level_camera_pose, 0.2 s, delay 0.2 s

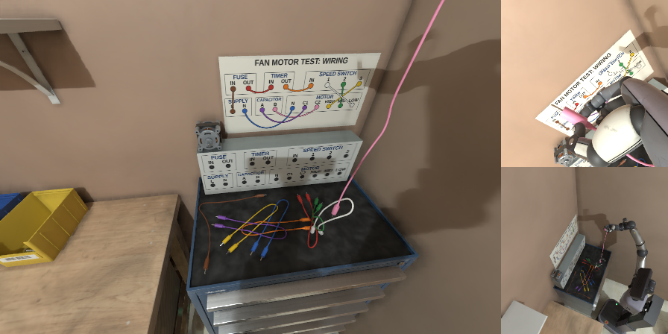R 241 -68 343, -91 10 40, 41 32 85, 2, tips 13 28 90, 15 47 91, 6 38 52, -8 37 47. Base. Head 6 38. Camera 1529, 0 61 79, 100 0 0
R560483336409510540541532585002t500500500i500500500m500500500r500500500 B500500500 E500500

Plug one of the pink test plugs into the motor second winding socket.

R574465342419492558557510581000t503514493i503488493
